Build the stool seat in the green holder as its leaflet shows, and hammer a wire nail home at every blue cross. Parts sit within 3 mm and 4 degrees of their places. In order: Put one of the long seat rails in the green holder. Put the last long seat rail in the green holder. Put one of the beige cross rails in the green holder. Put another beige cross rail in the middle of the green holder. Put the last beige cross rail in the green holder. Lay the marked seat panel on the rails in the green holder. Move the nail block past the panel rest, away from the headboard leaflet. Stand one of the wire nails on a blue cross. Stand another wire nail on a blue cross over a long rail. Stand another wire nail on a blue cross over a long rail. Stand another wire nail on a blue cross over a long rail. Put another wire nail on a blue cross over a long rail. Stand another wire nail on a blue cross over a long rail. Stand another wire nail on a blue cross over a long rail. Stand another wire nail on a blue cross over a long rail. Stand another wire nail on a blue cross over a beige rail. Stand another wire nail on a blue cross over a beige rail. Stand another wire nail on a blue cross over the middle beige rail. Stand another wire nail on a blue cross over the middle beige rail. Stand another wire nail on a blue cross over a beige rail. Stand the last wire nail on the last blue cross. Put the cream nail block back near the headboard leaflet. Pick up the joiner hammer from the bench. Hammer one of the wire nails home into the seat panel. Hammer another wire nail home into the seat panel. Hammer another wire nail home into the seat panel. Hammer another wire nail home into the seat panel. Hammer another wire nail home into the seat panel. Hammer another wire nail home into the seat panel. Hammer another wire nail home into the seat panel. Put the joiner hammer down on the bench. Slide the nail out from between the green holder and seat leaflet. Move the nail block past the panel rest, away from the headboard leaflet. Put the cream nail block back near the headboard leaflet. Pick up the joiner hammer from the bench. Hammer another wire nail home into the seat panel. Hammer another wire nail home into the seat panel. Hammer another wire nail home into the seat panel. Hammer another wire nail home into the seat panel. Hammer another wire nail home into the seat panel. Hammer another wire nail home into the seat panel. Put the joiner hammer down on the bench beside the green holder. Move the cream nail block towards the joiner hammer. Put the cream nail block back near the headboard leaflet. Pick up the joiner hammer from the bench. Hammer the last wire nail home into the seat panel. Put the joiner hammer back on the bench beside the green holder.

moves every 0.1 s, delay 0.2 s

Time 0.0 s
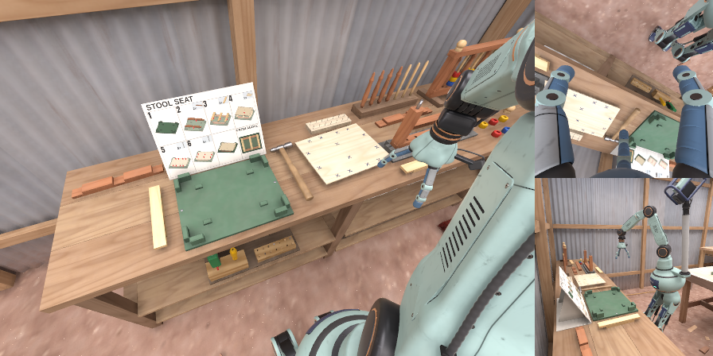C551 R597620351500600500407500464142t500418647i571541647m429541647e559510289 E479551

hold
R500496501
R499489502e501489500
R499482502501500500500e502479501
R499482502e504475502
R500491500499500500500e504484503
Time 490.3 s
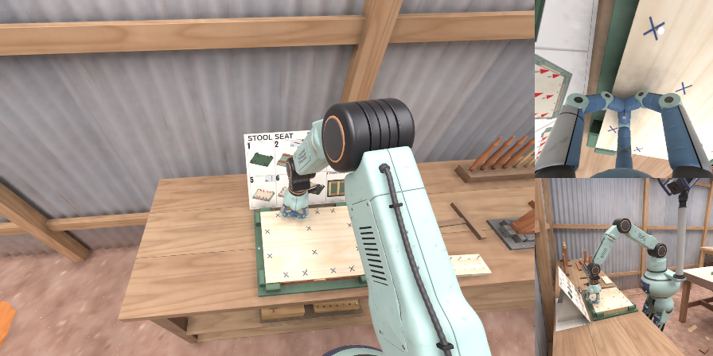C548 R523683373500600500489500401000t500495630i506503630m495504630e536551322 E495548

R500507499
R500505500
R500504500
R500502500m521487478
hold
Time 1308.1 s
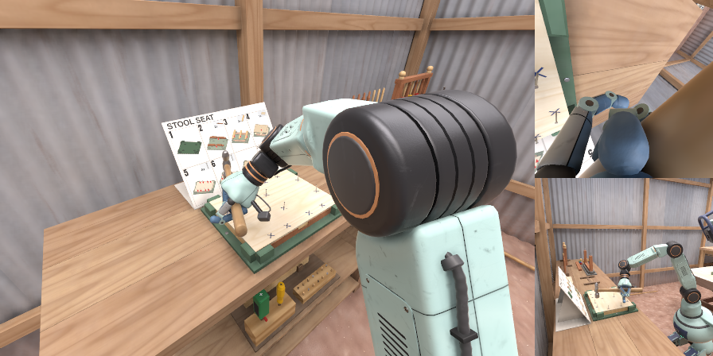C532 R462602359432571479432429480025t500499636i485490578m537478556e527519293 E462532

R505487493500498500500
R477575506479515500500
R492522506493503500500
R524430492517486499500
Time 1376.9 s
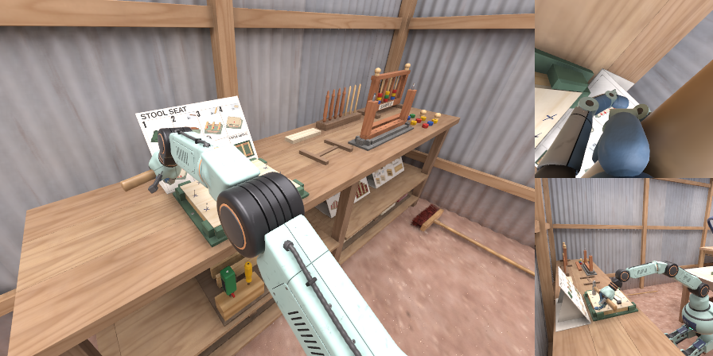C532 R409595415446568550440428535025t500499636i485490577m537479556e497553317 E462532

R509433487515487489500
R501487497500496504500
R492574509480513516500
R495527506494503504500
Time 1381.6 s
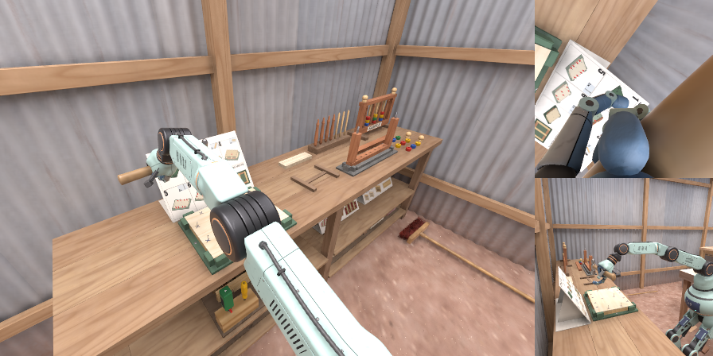C532 R400602424443568546446427542025t500499636i485490577m537478556e490570328 E462532

R501474499e501468499
R500476499e501467499
R500476500e501465499
R500475500e501462499
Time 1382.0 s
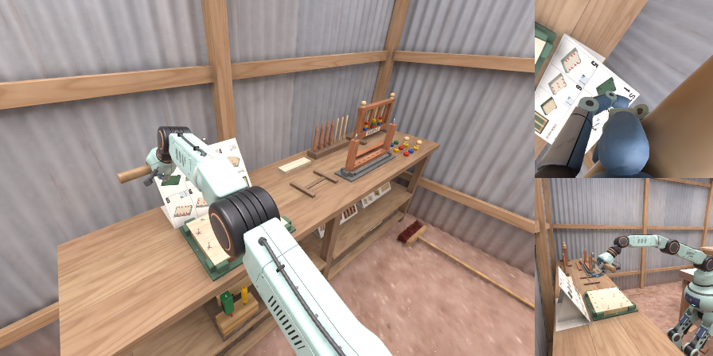C532 R400602425443568546446427542025t500499636i485490577m537478556e489567328 E462532

R501476499e501460499
R501479499e501458499
R501484499e500458499
R501489499e500468499
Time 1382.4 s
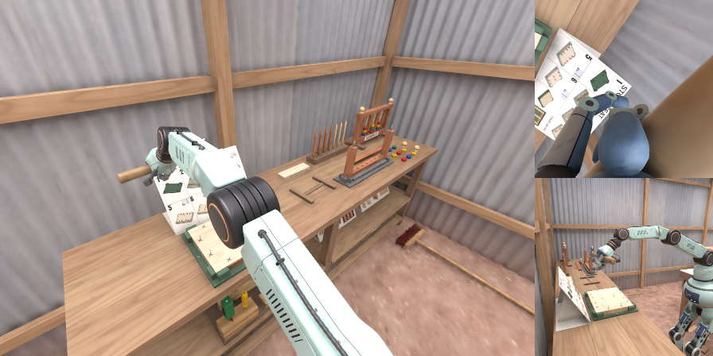C532 R399602425443568546446427542025t500499636i485490577m537478556e489562328 E462532

R501494498e500483500
R502501497e500496500
Re500500499
hold
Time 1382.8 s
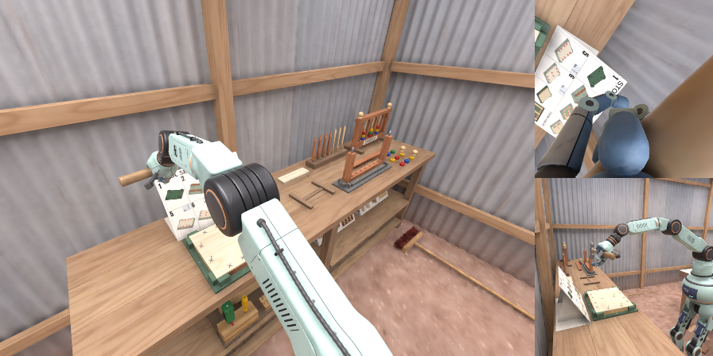C532 R399606426444569546445427542025t500499636i485490577m537478556e489556328 E462532

hold
R500498500
hold
R503502492501498495500
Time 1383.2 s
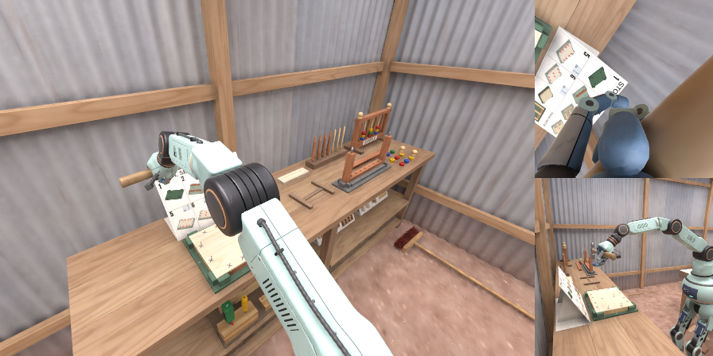C532 R399606426444569546446427542025t500499636i485490577m537478556e489556329 E462532

R505507485500495490500
R507514475500492485500
R509520467500489481500
R511524462499488479500
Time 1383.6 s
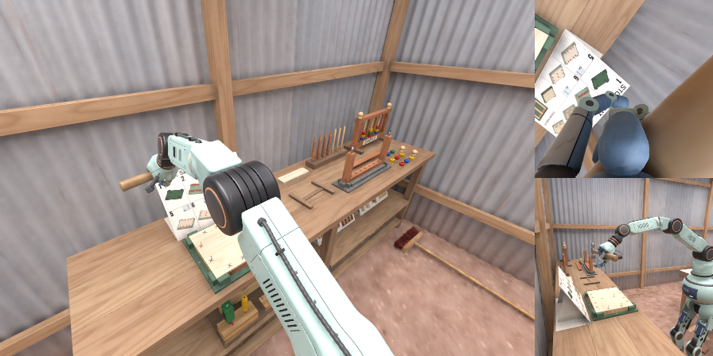C532 R400607423445571545442429541025t500499636i485490577m537478556e489554328 E462532

R512525461499487477500
R512527459499487476500
R511527459499487476500
R511527459499487477500
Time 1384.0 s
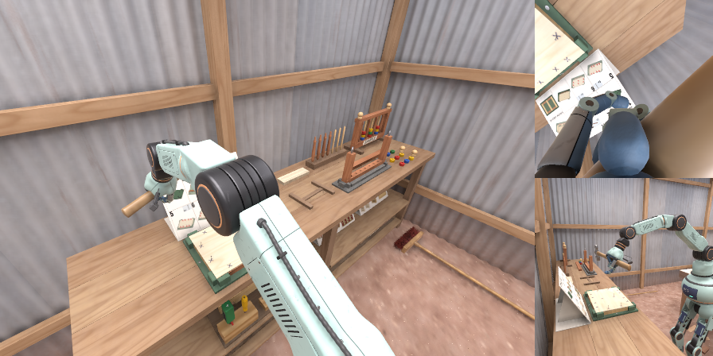C532 R405618409458583536421447530025t500499636i485490577m537478556e488549322 E462532

R511527458499486476500
R511527459500487477500
R511528459500487477500m443529463
R511528459499487477500
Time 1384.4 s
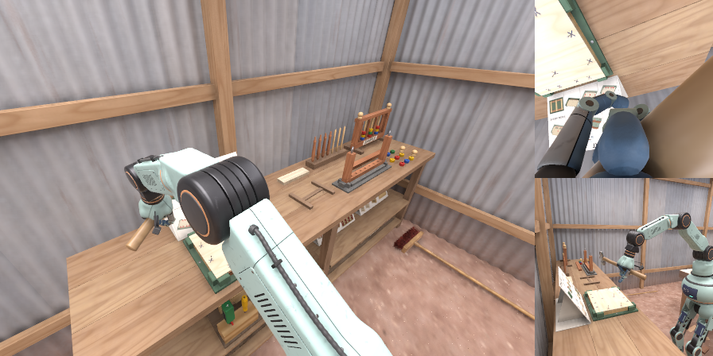C532 R411632389484595528402481509025t500499636i485490577m537478556e483547316 E462532

R511527459499487477500
R511530459500487477500
R511532458500487478500
R512535459500487479500
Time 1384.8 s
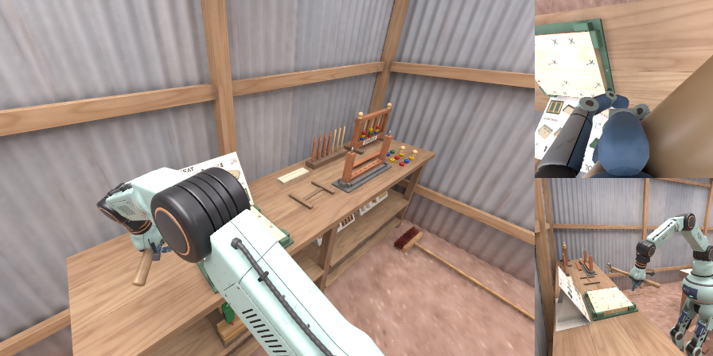C532 R417645371510596525401513489025t500499636i485490577m537478556e476549310 E462532

R513539460500488480500
R513542462500489482500
R513542464500490484500
R514544466500491485500
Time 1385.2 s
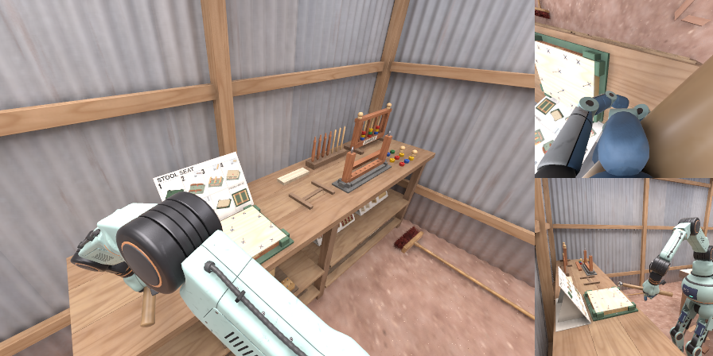C532 R423661354534589529415543470025t500499636i485490577m537478556e467557304 E462532

R514545467501491486500
R513542469501492489500
R513539471501492490500
R510531478501494492500
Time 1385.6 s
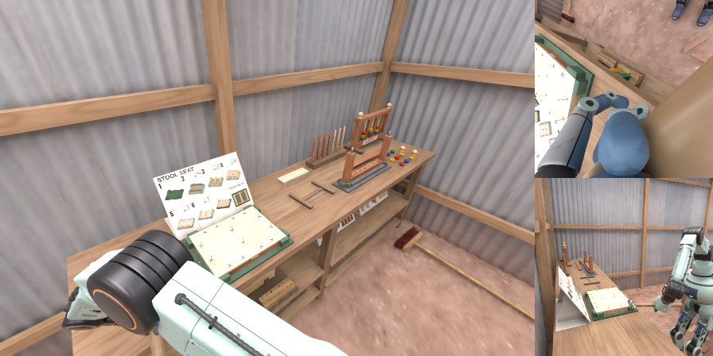C532 R430681339551579534433561458025t500499636i485490577m537478556e457570298 E462532

R506521484501496495500
R503511492501498498500
R501503497501499501500
hold
